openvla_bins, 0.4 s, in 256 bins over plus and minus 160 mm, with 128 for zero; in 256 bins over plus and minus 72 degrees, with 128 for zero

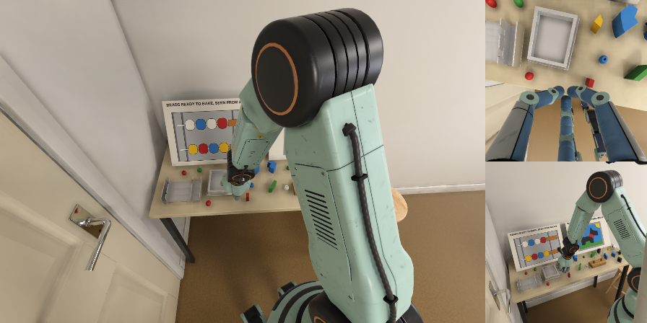R -33 109 770, -11 40 91, 95 31 -2, 6, tips 0 -12 147, 9 5 146, -9 5 147. Base. Camera 1519, 0 -66 -75

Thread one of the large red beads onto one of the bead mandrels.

77 151 127 125 131 125 65 128 124 129 131 130 128 125 129 128 128 128 128
